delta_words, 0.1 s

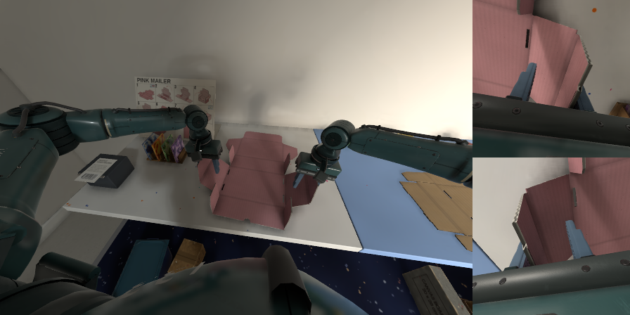R 227 425 330, -11 99 2, -97 -11 22, 44. L -97 425 407, 10 99 -2, -97 11 23, 44. Base. Head 13 42. Camera 494, 0 67 74, 100 0 0

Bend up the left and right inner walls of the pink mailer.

R right 28 up 3 near 7 tipleft 1 close 1 L left 29 up 2 away 7 tipright 1 close 1 B500500500
